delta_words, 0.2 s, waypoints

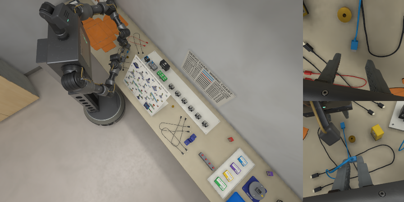R -204 1368 919, 19 81 56, 95 0 -33, 15. L -178 1435 1090, 13 95 28, -91 0 42, 49. Base. Camera 2284, 6 94 32, 100 -6 0

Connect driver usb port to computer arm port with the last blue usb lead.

R right 0 close 15 L right 3 down 17 away 8 tipnear 7 ccw 3 tipleft 3 close 16 B500500500
